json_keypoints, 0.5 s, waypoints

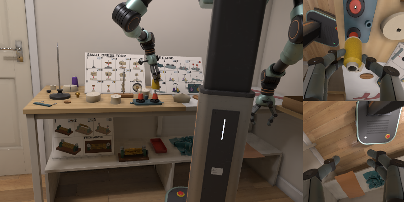R 111 -245 767, 0 0 -100, 0 100 0, 59, tips 0 -39 145, 12 38 146, -12 38 146. L 300 329 917, 9 -25 -96, 94 34 -1, 30, tips 0 24 145, 12 -24 147, -12 -23 147. Base. Camera -1035 200 1151, 96 10 -27, 12 -99 6
{"right": {"points": [111.5, -245.5, 887.1, 111.4, -285.2, 767.1, 111.4, -205.8, 767.1], "thumb": [0.0, -38.9, 145.4], "index": [11.5, 37.6, 146.4], "middle": [-11.5, 37.6, 146.4]}, "left": {"points": [289.2, 358.9, 1032.2, 323.3, 337.3, 916.4, 275.9, 320.0, 916.7], "thumb": [0.0, 23.8, 145.1], "index": [11.5, -24.0, 146.5], "middle": [-11.5, -23.3, 146.5]}, "base": [0.0, 0.0, 0.000]}

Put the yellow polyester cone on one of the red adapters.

{"right": {"points": [111.5, -245.4, 887.1, 111.3, -285.4, 767.1, 111.3, -205.6, 767.1], "thumb": [0.0, -39.2, 145.5], "index": [11.5, 37.9, 146.4], "middle": [-11.5, 37.9, 146.4]}, "left": {"points": [288.5, 358.7, 985.9, 315.5, 334.7, 870.1, 282.1, 322.5, 870.4], "thumb": [0.0, 11.2, 140.8], "index": [11.5, -13.4, 143.6], "middle": [-11.5, -13.9, 143.8]}}
